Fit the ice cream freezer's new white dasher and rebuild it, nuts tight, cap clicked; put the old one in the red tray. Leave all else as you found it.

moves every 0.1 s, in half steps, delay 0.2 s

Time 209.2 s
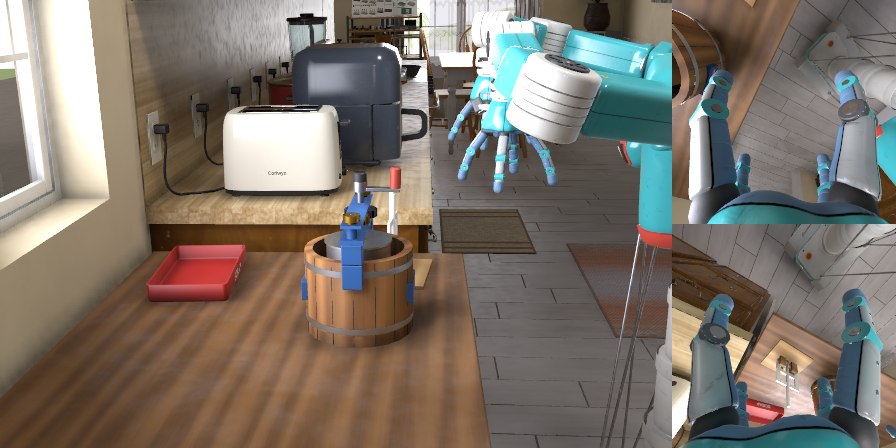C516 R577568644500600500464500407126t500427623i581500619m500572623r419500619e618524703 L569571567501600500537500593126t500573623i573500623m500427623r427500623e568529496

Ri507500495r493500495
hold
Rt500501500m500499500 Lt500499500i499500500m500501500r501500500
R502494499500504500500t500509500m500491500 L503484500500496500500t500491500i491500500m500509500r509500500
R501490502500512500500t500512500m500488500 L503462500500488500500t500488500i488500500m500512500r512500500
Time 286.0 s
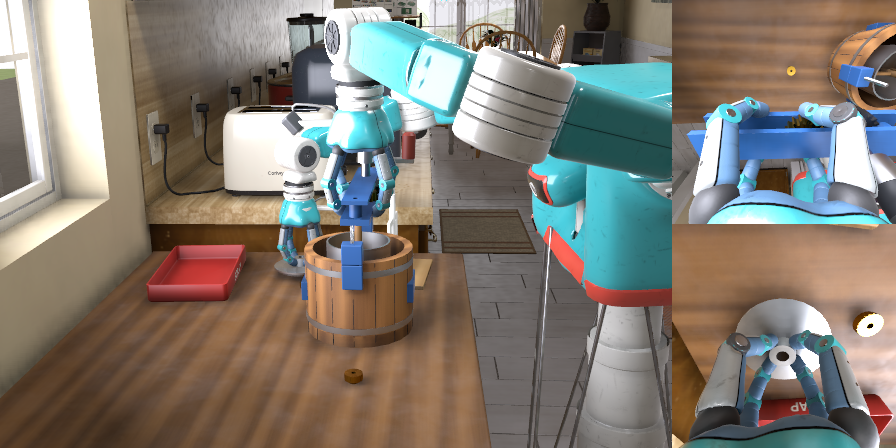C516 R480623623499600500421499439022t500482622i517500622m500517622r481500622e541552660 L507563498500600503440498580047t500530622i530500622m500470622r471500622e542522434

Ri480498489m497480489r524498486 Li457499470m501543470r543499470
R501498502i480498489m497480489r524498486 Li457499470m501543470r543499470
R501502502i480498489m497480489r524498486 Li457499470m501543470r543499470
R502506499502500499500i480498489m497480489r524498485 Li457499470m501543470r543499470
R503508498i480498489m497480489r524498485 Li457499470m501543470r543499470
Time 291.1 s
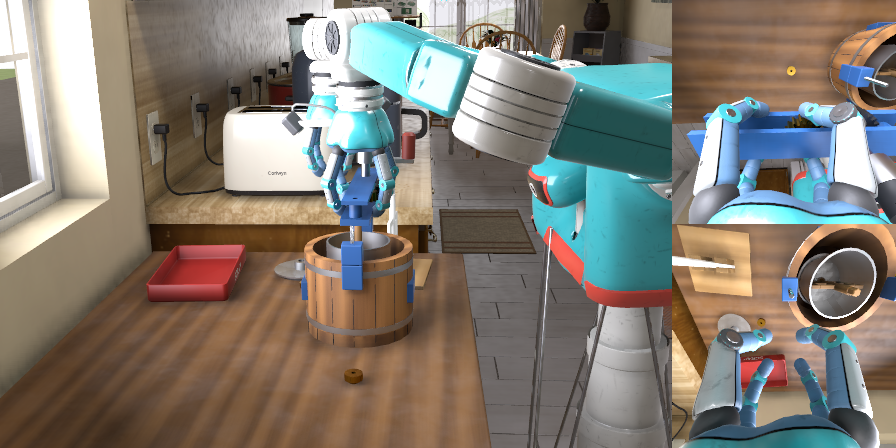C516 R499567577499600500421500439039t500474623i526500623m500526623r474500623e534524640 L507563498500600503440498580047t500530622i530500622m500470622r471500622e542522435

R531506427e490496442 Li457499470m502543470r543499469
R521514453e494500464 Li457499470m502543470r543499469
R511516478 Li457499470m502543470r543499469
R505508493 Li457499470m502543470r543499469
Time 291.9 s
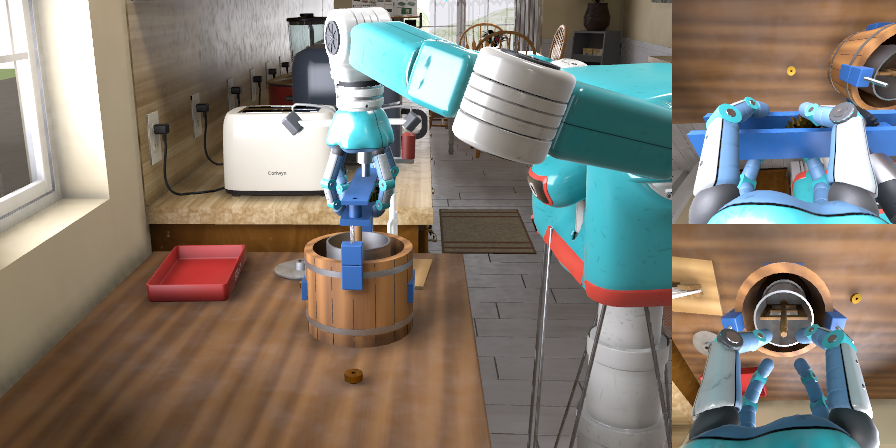C516 R508571555500600500421500439039t500474623i526500623m500526623r474500623e530524624 L507563498500600503440498580047t500530622i530500622m500470622r471500622e542522435

Li457499470m502543470r543499469
R503506500t500504501i496500501m500495500r504500501 Li457499470m502543470r543499469
R503526500 Li457499470m502543470r543499469
R503542500500498500500t500504500i495500500m500495500r504500500 Li457499470m502543470r543499469
R503544500i496500499m500497499r503500499 Li457499470m502543470r543499469
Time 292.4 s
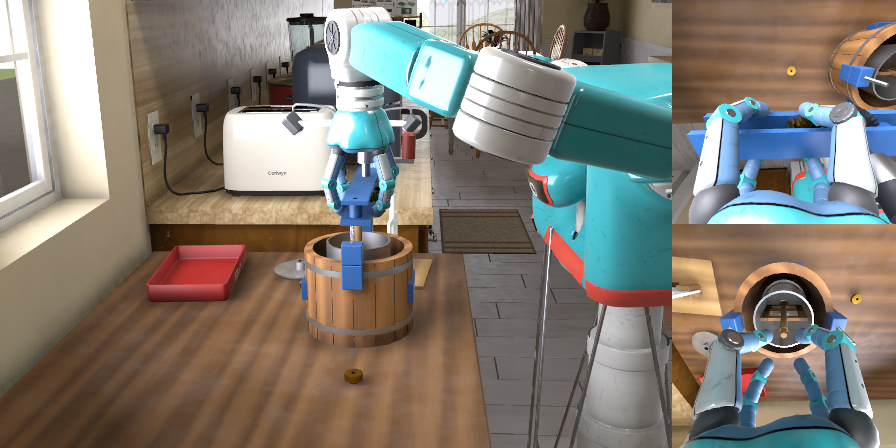C516 R508572555500600500421500439036t500475623i525500623m500525623r475500623e530524624 L507563498500600503440498580047t500530622i530500622m500470622r471500622e542522435

R503542500t500507497i490500496m500491496r509500496 Li457499470m502543470r543499469
R503538500t500505500i495500500m500495500r505500500 Li457499470m502543470r543499469
R504530502m500497501 Li457499470m502543470r543499469
Rt500498501i501500501m500502501r498500501 Li457499470m502543470r543499469
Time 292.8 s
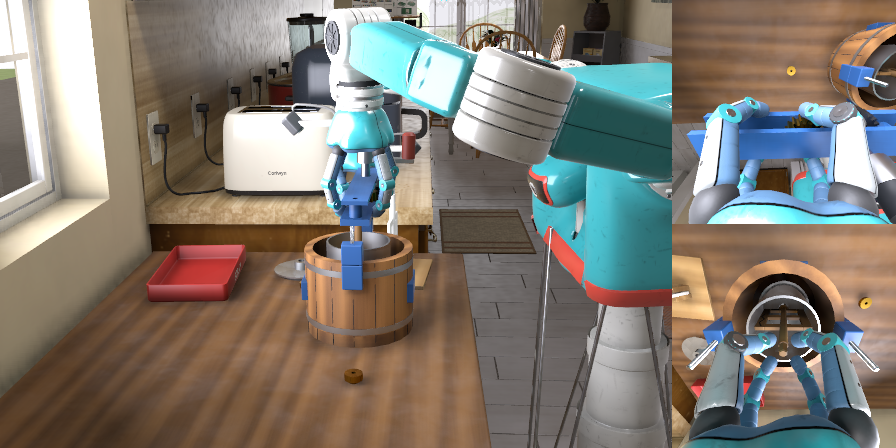C516 R508582555500600500421500438023t500481622i518500622m500518622r481500622e529530624 L507563498500600503440498580047t500530622i530500622m500470622r471500622e542522435

R503500500t500506498i490500496m500490496r510500496 Li457499470m502543470r543499469
Rt500502499i497500499m500497499r502500499 Li457499470m502543470r543499469
Rt500506498i492500497m500491497r508500497 Li457499470m502543470r543499469
Rt500502501i499500502m500500502r500500502 Li457499470m502543470r543499469
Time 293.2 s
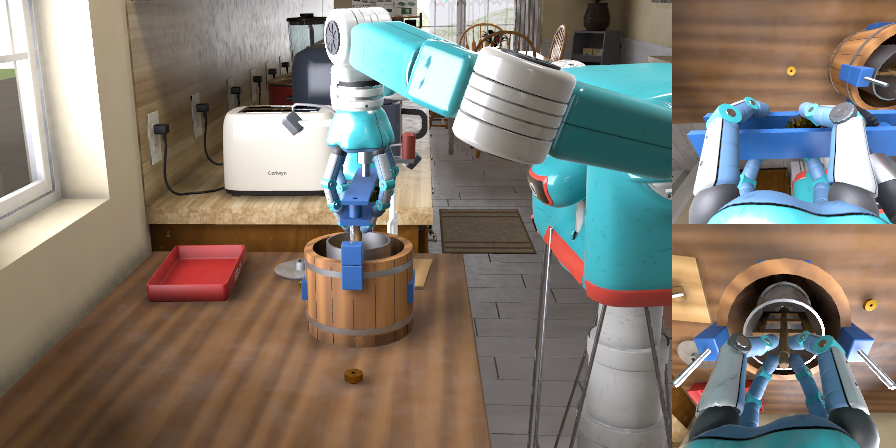C516 R508585555500600500421500438016t500484622i513500621m500514621r486500621e529532625 L507563498500600503440498580047t500530622i530500622m500470622r471500622e542522435

Rm500500502 Li457499470m502543470r543499469
Rt500498501i501500501m500502501r498500501 Li457499470m502543470r543499469
Rt500504497i492500495m500492495r508500495 Li457499470m502543470r543499469
Rt500513493i481500488m500481488r519500489 Li457499470m502543470r543499469
Rt500516492i478500486m500478487r522500487 Li457499470m502543470r543499469
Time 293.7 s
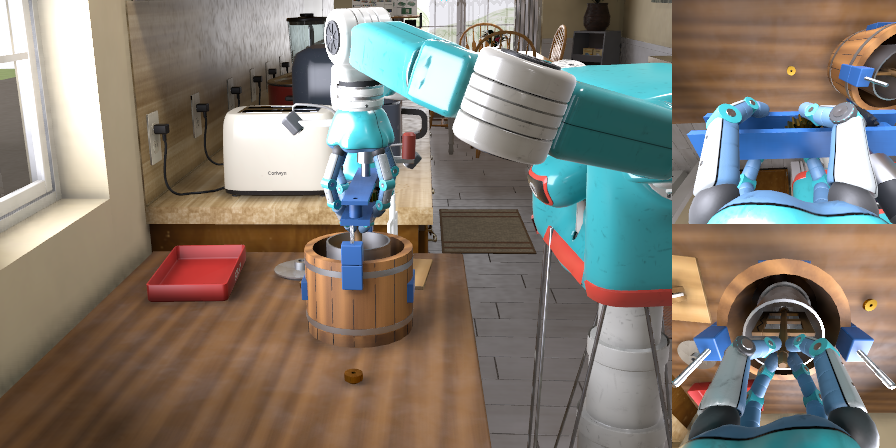C516 R508585555500600500421500438012t500486622i511500622m500512622r486500622e529532625 L507563498500600503440498580047t500530622i530500622m500470622r471500622e542522435

Ri480500488m500481489 Li457499470m502543470r543499469
Ri481500488 Li457499470m502543470r543499469
Rm500482488 Li457499470m502543470r543499469
Rt500514491 Li457499470m502543470r543499469
Li457499470m502543470r543499469
Li457499470m502543470r543499469
R503480500 Li457499470m502543470r543499469
R503458500 Li457499470m502543470r543499469
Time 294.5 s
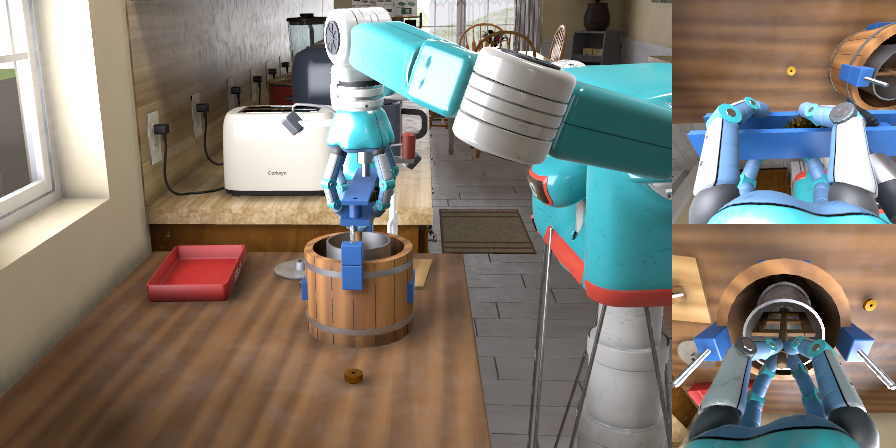C516 R508585555500600500421500438006t500489622i508500621m500508621r489500621e529532625 L507563498500600503440498580047t500530622i530500622m500470622r471500622e542522435

R502434499 Li457499470m502543470r543499469
R502418499e508454494 Li457499470m502543470r543499469
R503412500e511448494 Li457499470m502543470r543499469
R503410500 Li457499470m503543470r543499469
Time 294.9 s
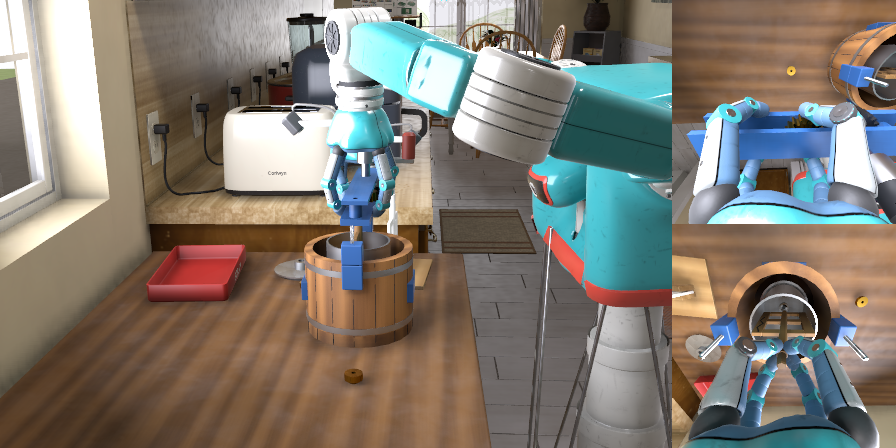C516 R508573554500600500421500438006t500489622i508500621m500508621r489500621e530525624 L507563498500600503440498580047t500530622i530500622m500470622r471500622e542522435

R503410500 Li457499470m503543470r543499469
R503408500 Li457499470m503543470r542499469
R503402500 Li457499470m503543470r542499469
R502398503500502500500e526436484 Li457499470m503543470r542499469
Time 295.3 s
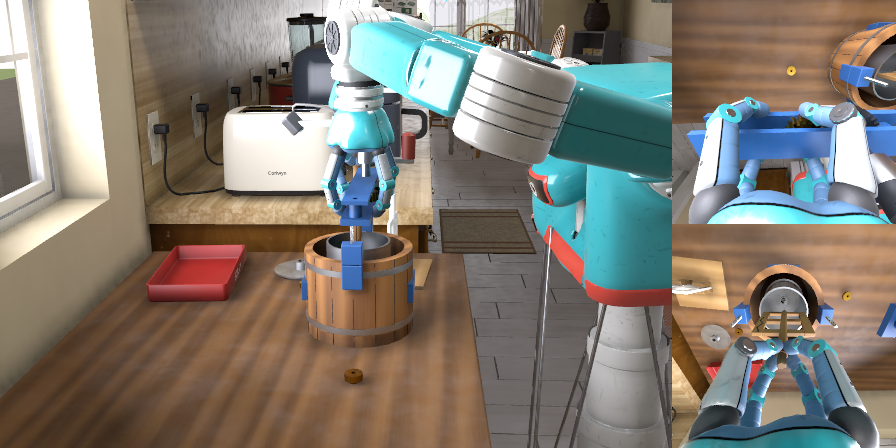C516 R508556555500600500421500438006t500489622i508500621m500508621r489500621e532517623 L507563498500600503440498580047t500530622i530500622m500470622r471500622e542522434

R497408522500512500500e533428499 Li457499470m503543470r542499469
R493424546500524500500e533440522 Li457499470m503543470r542499469
R489452563500532500500e523466538 Li457499470m503543470r542499469
R485478568500536500500e515488547 Li457499470m503543470r542499469
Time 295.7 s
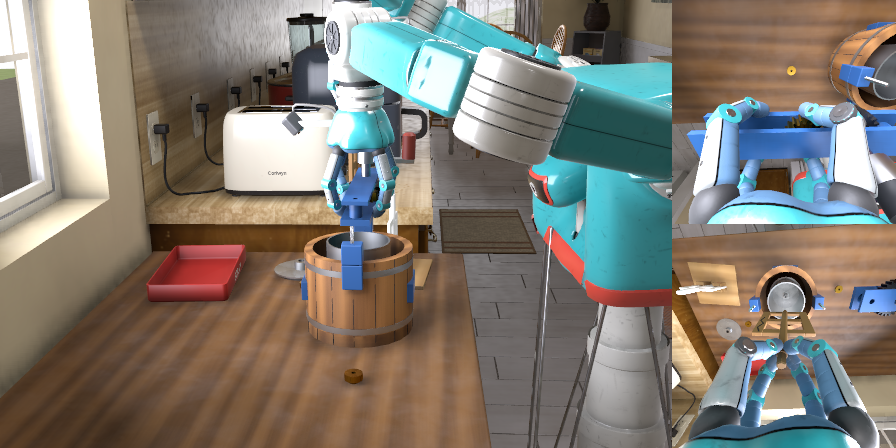C516 R507536558500600500418500443006t500489622i508500621m500508621r489500621e537504620 L507563498500600503440498580047t500530622i530500622m500470622r471500622e542522435

R487494567501536502500 Li457499470m503543470r542499469
R487498567501536502500 Li457499470m503543470r542499469
R488498568500536500500 Li457499470m503543470r542499469
R486500570500536500500 Li457499470m503543470r542499469
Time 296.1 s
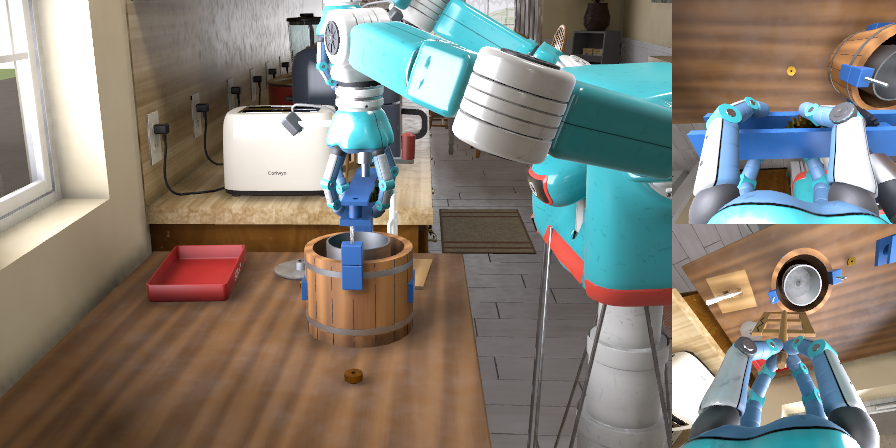C516 R503532574500600500404500471006t500489622i508500621m500508621r489500621e541500633 L507563498500600503440498580047t500530622i530500622m500470622r471500622e542522434

R485500568500536500500 Li457499470m503543470r542499469
R487500567500536500500 Li457499469m503543470r542499469
R488500568500536500500e518500539 Li457499469m503543470r542499469
R488500568501536502500 Lt500470484i457499470m503543470r542499469
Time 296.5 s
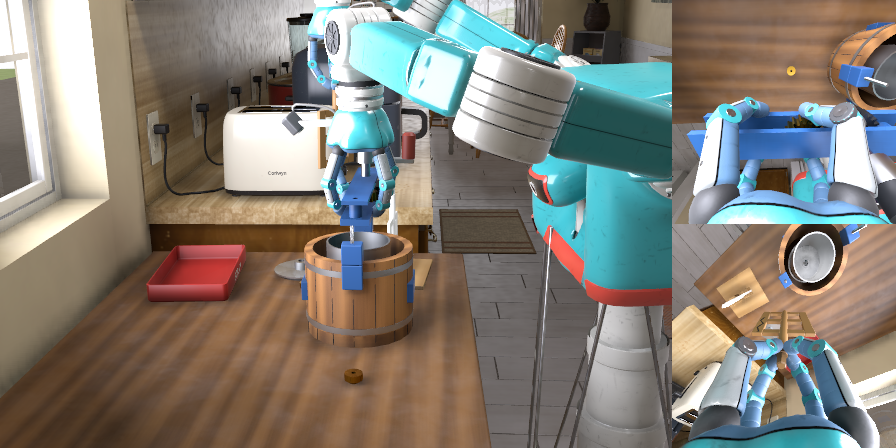C516 R499532590500600500400500498006t500489622i508500621m500508621r489500621e544501643 L507563498500600503440498580047t500530622i530500622m500470622r471500622e542522434

R488498568501536502500 Li457499470m503543470r542499469
R487498567500536500500 Li457499470m503543470r542499469
R487498567500536500500 Li457499470m503543470r542499469
R488498568500536500500 Li457499470m503543470r542499469
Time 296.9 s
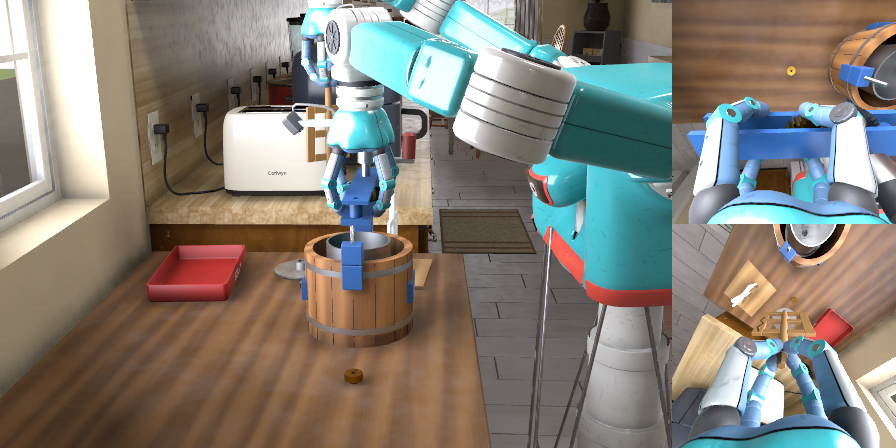C516 R496533603499600500403499523006t500489622i508500621m500508621r489500621e547502649 L507563498500600503440498580047t500530622i530500621m500470622r471500622e542522435

R488496568500536500500 Li457499470m503543470r542499469
R487496567500536500500 Li457499470m503543470r542499469
R487498567503536500500e512500516 Li457499470m503543470r542499469
R487498567503536500500e511498514 Li457499470m503543470r542499469
